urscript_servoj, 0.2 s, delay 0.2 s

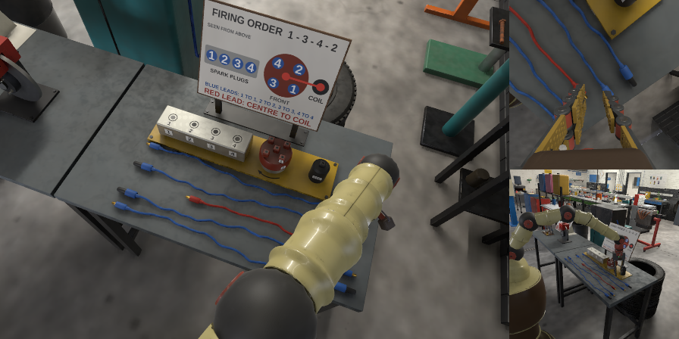R joints 18 32 36 54 -4 54 -74, 730 -246 139, 5 -8 -100, 85 -52 9, 28. Torso joints 252. Base. Camera 323 -82 993, 46 13 -88, 39 -92 7
servoj([0.3158, 0.5530, 0.6250, 0.9439, -0.0764, 0.9403, -1.2931])
rq_move(201)
set_torso([0.252])
set_base([0.000, 0.000, 0.0000])

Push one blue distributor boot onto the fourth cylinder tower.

servoj([0.2921, 0.6226, 0.6114, 0.9018, -0.2231, 0.9061, -1.4718])
